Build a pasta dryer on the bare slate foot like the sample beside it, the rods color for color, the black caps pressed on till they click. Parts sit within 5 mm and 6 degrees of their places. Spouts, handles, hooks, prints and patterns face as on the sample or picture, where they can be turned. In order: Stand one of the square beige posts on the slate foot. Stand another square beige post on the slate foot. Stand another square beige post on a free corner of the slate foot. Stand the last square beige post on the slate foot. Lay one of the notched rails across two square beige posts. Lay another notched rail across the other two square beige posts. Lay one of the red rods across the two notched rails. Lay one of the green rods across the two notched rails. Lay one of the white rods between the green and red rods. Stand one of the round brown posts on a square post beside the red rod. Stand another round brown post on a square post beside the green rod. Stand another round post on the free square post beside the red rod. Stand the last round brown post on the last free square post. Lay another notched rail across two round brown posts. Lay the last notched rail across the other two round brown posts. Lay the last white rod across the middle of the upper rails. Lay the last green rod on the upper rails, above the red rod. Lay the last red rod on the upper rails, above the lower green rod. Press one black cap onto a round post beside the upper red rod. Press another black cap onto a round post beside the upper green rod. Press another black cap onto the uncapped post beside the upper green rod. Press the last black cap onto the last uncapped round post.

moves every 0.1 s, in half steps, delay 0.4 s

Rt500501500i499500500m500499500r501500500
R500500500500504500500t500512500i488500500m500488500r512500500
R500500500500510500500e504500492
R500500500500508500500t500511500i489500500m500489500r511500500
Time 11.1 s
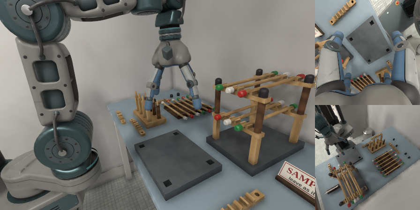C521 R510541367500600500442500581161t500407658i593500658m500593658r407500658e446484337

R500500498500504500500t500510499i490500499m500490499r510500499
Rt500511500i489500500m500489500r511500500
Rt500511500i489500500m500489500r511500500
Rt500512500i489500500m500489500r511500500
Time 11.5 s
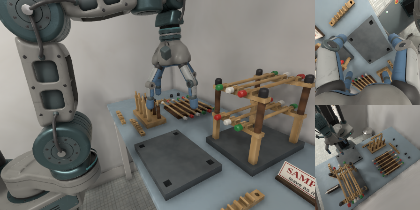C521 R510540367500600500446500584144t500419658i582500658m500582658r418500658e446484336

Rt500511500i489500500m500489500r511500500
R500492500t500511500i489500500m500489500r511500500e500492500
R500478500t500512500i489500500m500489500r511500500e500478500
R500462500t500512500i489500500m500489500r511500500e500464500
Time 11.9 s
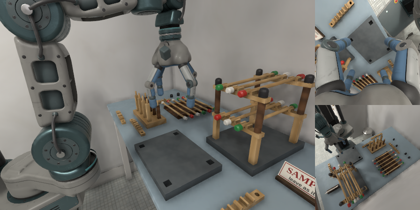C521 R510541367500600500446500584119t500432658i570500658m500570658r430500658e446484336

R500450502t500512500i489500500m500489500r511500500e498458502
R500444502t500512500i488500500m500488500r512500500e496456504
R498448500t500512500i488500500m500488500r512500500e498456502
R498452500t500513500i487500500m500487500r513500500e502456502
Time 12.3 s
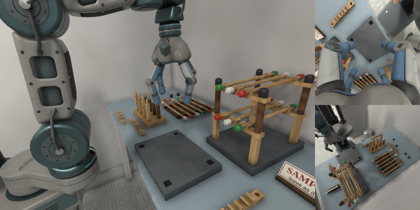C521 R510536367500600500446500584092t500446658i557500658m500557658r443500658e446480336

R500454498t500513500i487500500m500487500r513500500e504456502
R500458500t500506500i487500500m500487500r513500500e506456500
R500468500t500506500i492500500m500492500r508500500e508460496
R500484500t500506498i492500497m500492497r508500497e508476498
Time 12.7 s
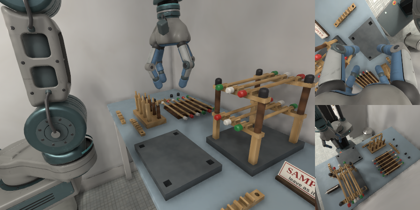C521 R509525367500600500446500584064t500461658i544500658m500544658r456500658e445470337

Rt500503499i496500499m500496499r504500499e502494500
R500504500t500505498i491500497m500491497r509500497
R500502500t500508497i485500495m500485495r515500495
Rt500499500i500500501m500500501r500500501
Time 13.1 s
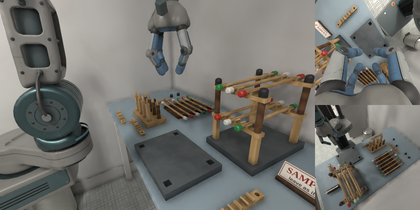C521 R510518367500600500446500584043t500471658i532500658m500532658r468500658e447462336

Rt500496502
B502500504
B505500514
B508500526
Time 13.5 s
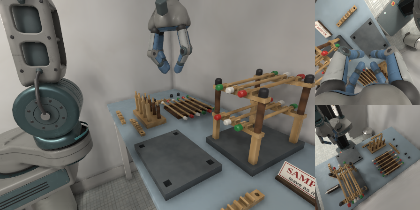C521 R510518367500600500446500584025t500477655i521500654m500521654r479500654e446462336

B512500537
B516501546
R500500504 B519501555
B522501562
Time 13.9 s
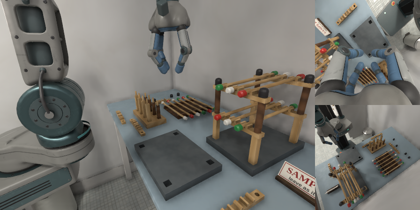C521 R510519373500600500443500582038t500471658i528500657m500528657r472500657e448462340

B524501567
B525502572
B526502575
B527502576
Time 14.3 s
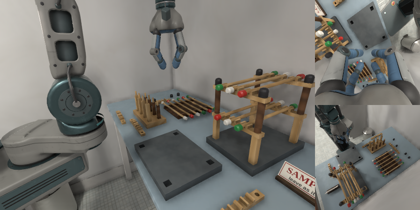C521 R508519398500600500430500572038t500471658i528500657m500528657r472500657e453462355

B527502575
B526502573
B524502568
B522502563
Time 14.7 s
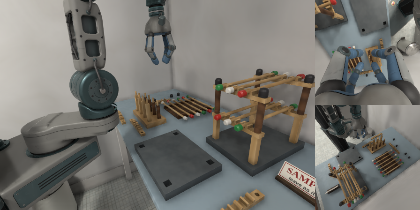C521 R500518432500600500416500554038t500471658i528500657m500528657r472500657e456462378

B520501556
B517501547
B514501539
B510501530
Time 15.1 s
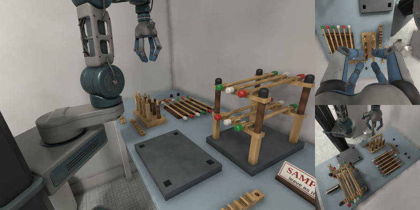C521 R484518462500600500406500534038t500471658i528500657m500528657r472500657e453462399

B507501519
R502500498
R504500498
hold
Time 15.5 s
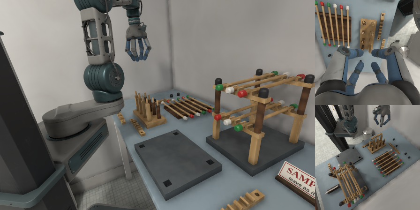C521 R473518477500600500402500522038t500471658i528500657m500528657r472500657e450462411

hold
hold
hold
hold
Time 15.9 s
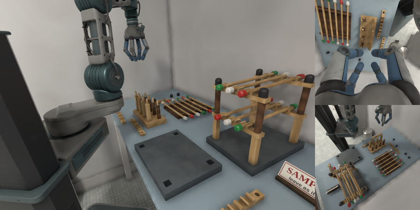C521 R472518478500600500402500521038t500471658i528500657m500528657r472500657e450462412

B500500500
R498502504500504500500
R496508510500514502500
R492516518498524502500
R486522524496532504500e486500530
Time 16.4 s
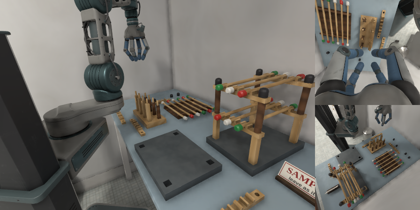C521 R472518478500600500402500521038t500471658i528500657m500528657r472500657e450462412

R482526530496542504500e479500538
R475530536496550504500e477502542
R471536538494560504500e473502546
R465542539492568502500e467502548
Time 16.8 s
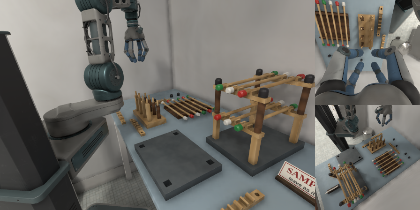C521 R471522481498600499407499537038t500471658i528500657m500528657r472500657e449462416

R459548537490574500500e461502549
R455550533488580500500e457504549
R456552527488582498500e453504547
R458552523490582496500e449504543
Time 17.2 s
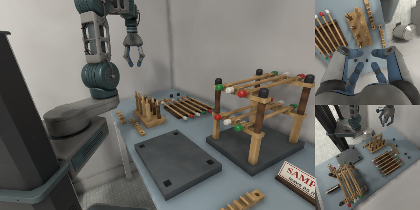C521 R464530489494600496432499573038t500471658i528500657m500528657r472500657e443463426

R466548517492580496500e449504537
R476544514494574494500e453504533
R492542510496568492500e458504525
R504538504498560492500e464506519
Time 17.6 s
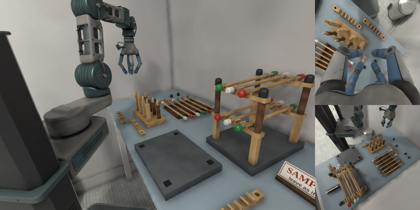C521 R455541496491599492486507599038t500471658i528500657m500528657r472500657e433464436

R512532498502556492500e468506514
R516528494504552492500e470504508
R518528488502548492500e474506506
R518526484502544492500e478506504
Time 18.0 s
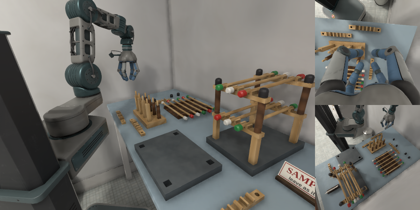C521 R452551498491599493537510592038t500471658i528500657m500528657r472500657e424465442

R518524480502542494500e480506500
R516522478502538494500e482504498
R514520478500534494500e484504496
R512516478500528494500e486504494
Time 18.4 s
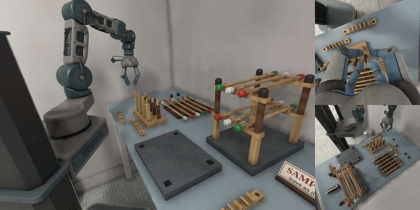C521 R456557496494600497569506572038t500471658i528500657m500528657r472500657e419466444

R512512480500522494500e488504494
R508510484500518496500e490504496
R506508488500512498500
R504504494500506498500
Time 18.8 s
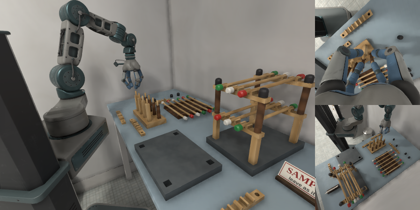C521 R459561491498600499585502552038t500471658i528500657m500528657r472500657e416467443

R502500498
hold
hold
hold
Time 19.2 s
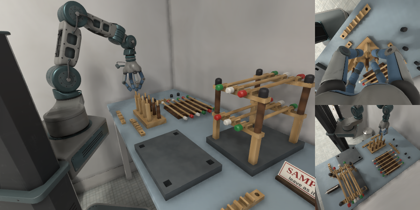C521 R461563488500600500590500544038t500471658i528500657m500528657r472500657e415468442

R500518498t500505500i495500500m500495500r505500500
R500536498
R500548500t500505500
R500548500t500505500i495500500m500495500r505500500
R500536500t500505500i495500500m500495500r505500500
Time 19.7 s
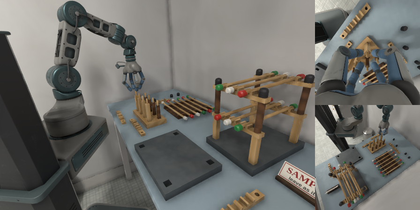C521 R461563489500600500590500544038t500471658i528500657m500528657r472500657e415468443

R500522500t500505500
R500510500t500506500i495500500m500495500r505500500
R500504500t500505500i495500500m500495500r505500500
R500498500i495500500m500495500r505500500
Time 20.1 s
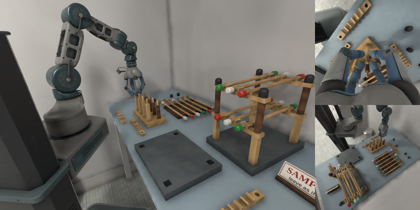C521 R461573488500600499590500544026t500478658i523500657m500523657r477500657e418470446

R500494500t500505497i495500497m500494497r505500497
R500486500t500513493i482500490m500481490r518500490
R500474500t500521487i471500481m500470480r529500481
R500452498t500522486i468500478m500467477r532500478
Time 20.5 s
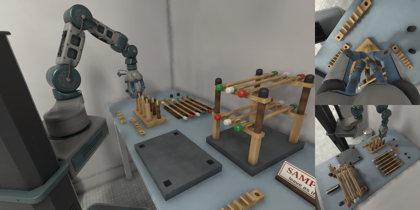C521 R461575488500600500590500544017t500483658i518500658m500519658r482500658e418470446

R502428500i469500479
R500408498t500521487m500468478r531500479
R498402490
R494410474
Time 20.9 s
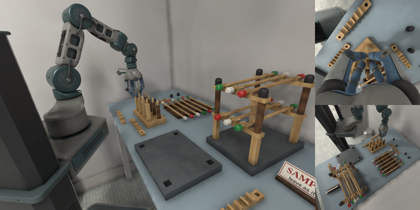C521 R461571488500600500590500544014t500485657i516500657m500517657r483500657e416468444

R491426454
R487448428
R487468408
R490488396
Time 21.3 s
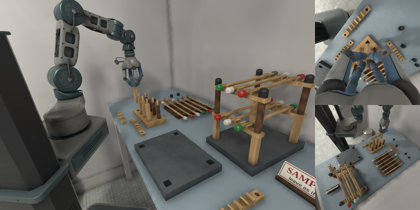C521 R461551487501600500590499544013t500485657i516500657m500517657r484500657e410465437

R492504392
R498516390
R502524390
R508528392
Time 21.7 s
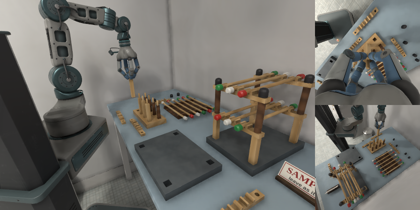C521 R458541470501600501590499544013t500485657i516500657m500517657r484500657e400462426

R512530394
R518532394
R522534394e522496520
R528536396e542492517
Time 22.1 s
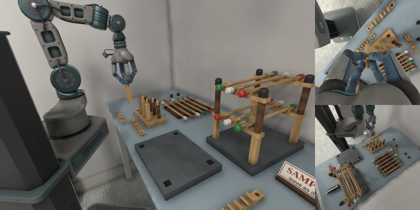C521 R457545447500600501590499544013t500485657i516500657m500517657r484500657e391463422

R530536398
R537536401498500500500
R539534403
R539532411
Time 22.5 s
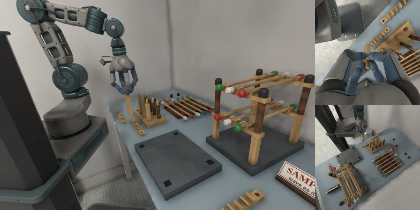C521 R461552424500600501590500544013t500485657i516500657m500517657r484500657e395462426

R537530423
R531528440
R523524458
R512518476
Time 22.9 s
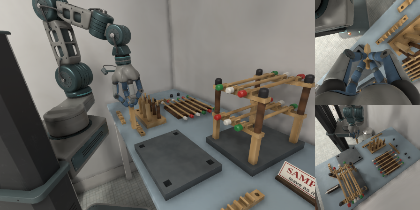C521 R469559403500600501590500544013t500485657i516500657m500517657r484500657e411462426

R504514490
hold
hold
hold
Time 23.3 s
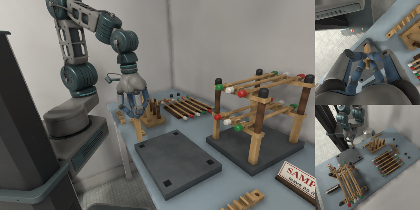C521 R475565392500600500590500544013t500485657i516500657m500517657r484500657e421462422

R498508500500500498500
R496518500
R496524500502500498500t500520488m500467477
R500526500
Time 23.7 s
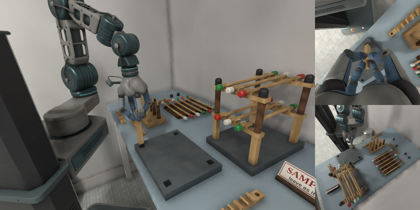C521 R475566392500600500590500544013t500485657i516500657m500517657r484500657e421462422

R502530500
R498536502
R496546504t500521487m500469479
R494554508
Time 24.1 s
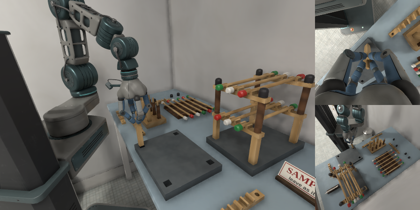C521 R474570391501600501590498544013t500485657i516500657m500517657r484500657e423463420

R494544508
hold
hold
hold
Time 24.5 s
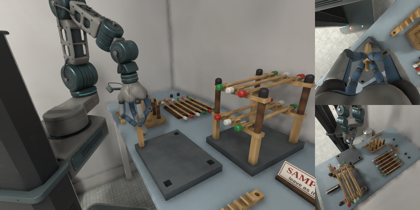C521 R475573390503600500590497544013t500485656i515500655m500517657r483500657e425463419

hold
hold
R492514508
R492504508
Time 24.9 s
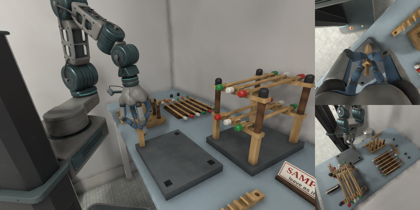C521 R475574390503600500590497544013t500486655i515500655m500518657r483500657e425463419

R494502506
hold
hold
hold
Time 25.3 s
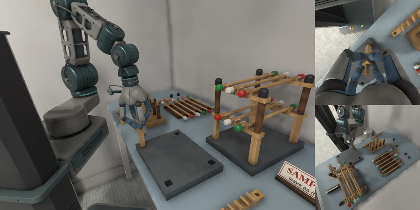C521 R475574391503600500590497544013t500486656i515500655m500518657r483500657e425463419

R498496500
R498488500
R504482500
R508480500
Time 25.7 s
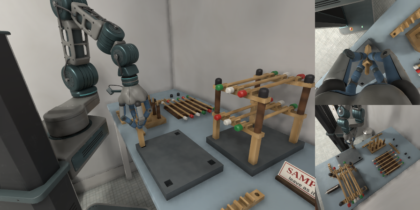C521 R475574391502600501590498544013t500486656i515500656m500518657r483500657e425463419

R506488500
hold
R500500500
hold
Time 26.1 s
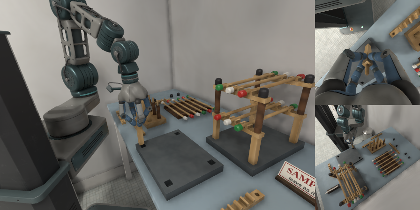C521 R475570391502600501590498544013t500486656i515500656m500518657r483500657e424463420

hold
R500506502494502498500
R502512504490504496500
R502510504492502496500
R500504502
hold
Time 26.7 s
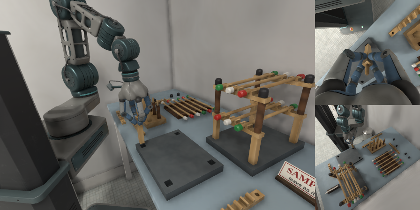C521 R475570391502600500590498543013t500486656i515500656m500518657r483500657e423463421

hold
R502508500
R502516500
R500522500
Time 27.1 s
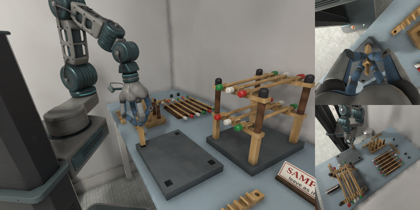C521 R476572392504600496591498542013t500486656i515500656m500518657r483500657e422463421

R500524500
R500528500
R500534500
R500534500
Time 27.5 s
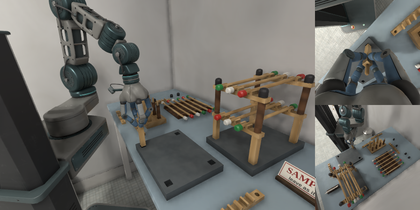C521 R476574392504600496591498542013t500486656i515500656m500518657r483500657e424463420

R498532502
R498522502
hold
hold
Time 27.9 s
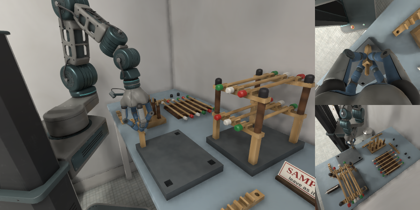C521 R476579392504600496591498542013t500486656i515500655m500518657r483500657e428464418

R500514502t500510495i485500492m500483491r517500491
R500506502t500501500i501500500m500500501r501500500
R500502500t500498500i502500500m500502500r498500500
R500498500t500496500i504500500m500504500r496500500
R500490500t500489500i510500500m500509499r490500499
